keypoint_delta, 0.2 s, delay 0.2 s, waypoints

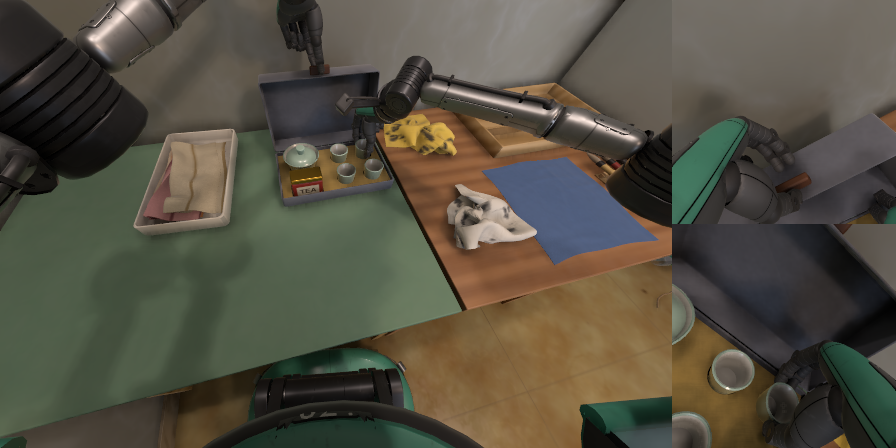R 76 377 479, 0 100 2, -28 -2 96, 38, tips 16 18 124, 23 71 125, 6 72 125, -10 43 57, -22 41 51. L -34 223 553, 22 97 -4, 24 -9 -97, 26, tips 15 -26 125, 24 -67 126, 6 -67 126, -10 -40 66, -21 -39 59. Base. Head -4 44. Camera 425, 1 84 54, 100 -2 0

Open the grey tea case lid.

R500500500502500493498500507t500496500i500503500m500503500r500500500l500500500 L500500500499500504501500496t500500500i500500500m500500500r500501501l501500500 B500500500 E501500
